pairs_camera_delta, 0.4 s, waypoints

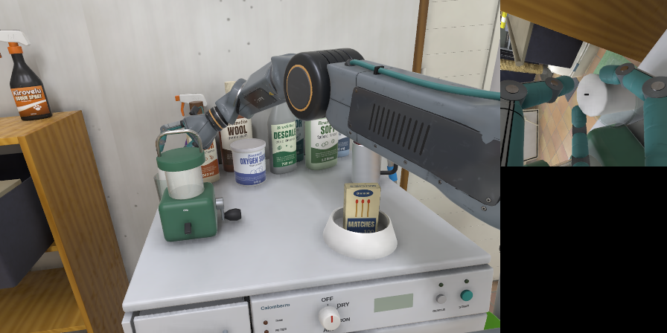R -219 -29 804, -82 54 16, 57 78 28, 38, tips 0 -20 142, 29 10 145, -29 10 145. Camera 1229, -8 -93 -36

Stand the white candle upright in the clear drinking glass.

position x=+2 y=+19 z=+5 rotation rx=+1.9 ry=-0.1 rz=-0.1 grip=-15 thumb thumb_x=+0 thumb_y=+0 thumb_z=+0 index index_x=-19 index_y=-4 index_z=-6 middle middle_x=+19 middle_y=-4 middle_z=-6
